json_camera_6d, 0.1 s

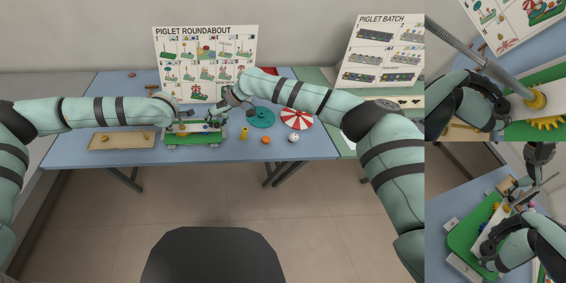R 19 -69 592, 0 54 84, -100 2 -1, 31, tips 12 18 105, 20 61 106, 6 61 105. L -171 -61 588, 0 55 84, 52 71 -47, 31, tips 12 -18 104, 20 -61 105, 5 -61 105. Base. Head 1 46. Camera 517, 0 -54 -84
{"right": {"position": [0.019, -0.069, 0.592], "rotation": [0.019, 0.840, -0.542, -1.000, 0.016, -0.010], "gripper": 0.031, "thumb": [0.012, 0.018, 0.105], "index": [0.020, 0.061, 0.106], "middle": [0.006, 0.061, 0.105]}, "left": {"position": [-0.171, -0.061, 0.588], "rotation": [0.852, -0.438, 0.285, 0.523, 0.714, -0.465], "gripper": 0.031, "thumb": [0.012, -0.018, 0.104], "index": [0.020, -0.061, 0.105], "middle": [0.005, -0.061, 0.105]}, "base": [0.000, 0.000, 0.000], "head": [0.017, 0.803]}

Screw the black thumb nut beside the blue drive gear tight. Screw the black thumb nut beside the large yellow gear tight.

{"right": {"position": [0.020, -0.069, 0.593], "rotation": [0.018, 0.839, -0.543, -1.000, 0.016, -0.009], "gripper": 0.031, "thumb": [0.012, 0.017, 0.105], "index": [0.020, 0.061, 0.106], "middle": [0.005, 0.061, 0.105]}, "left": {"position": [-0.171, -0.061, 0.588], "rotation": [0.853, -0.437, 0.286, 0.522, 0.714, -0.466], "gripper": 0.031, "thumb": [0.012, -0.018, 0.104], "index": [0.020, -0.061, 0.105], "middle": [0.005, -0.061, 0.105]}, "base": [0.000, 0.000, 0.000], "head": [0.017, 0.803]}
